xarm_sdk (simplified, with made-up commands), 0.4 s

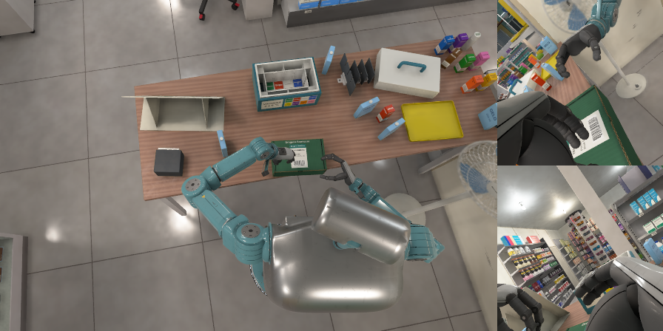R 377 -76 963, 11 99 -12, 97 -8 22, 61, tips 15 9 125, 21 85 126, 4 85 125. L 409 97 951, 0 0 -100, -26 97 0, 33, tips 15 -23 124, 21 -71 125, 4 -70 126. Base. Camera -19 250 2278, 30 0 -96, 0 -100 0
right.set_servo_cartesian([377.4, -76.3, 962.8, 118.9, -75.2, 145.3])
right.set_gripper_position(539)
right.move_thumb(15.3, 9.2, 124.9)
right.move_index(20.9, 84.9, 125.5)
right.move_middle(4.0, 85.1, 125.4)
left.set_servo_cartesian([408.6, 97.1, 951.0, 179.9, 0.0, -165.2])
left.set_gripper_position(289)
left.move_thumb(14.9, -23.0, 124.3)
left.move_index(21.4, -70.7, 124.9)
left.move_middle(3.9, -70.4, 125.5)
base.move(0.0, 0.0, 0.0)

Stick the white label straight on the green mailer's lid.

right.set_servo_cartesian([379.1, -89.4, 972.3, 118.7, -75.2, 145.4])
right.set_gripper_position(850)
right.move_thumb(15.3, -12.5, 123.0)
right.move_index(20.9, 106.1, 123.7)
right.move_middle(4.0, 106.7, 125.6)
left.set_servo_cartesian([363.9, 56.3, 921.9, 179.9, 0.0, -167.0])
left.set_gripper_position(292)
left.move_thumb(14.5, -23.5, 124.4)
left.move_index(21.5, -70.6, 124.9)
left.move_middle(3.5, -71.2, 125.0)
base.move(-0.1, 0.2, 0.0)
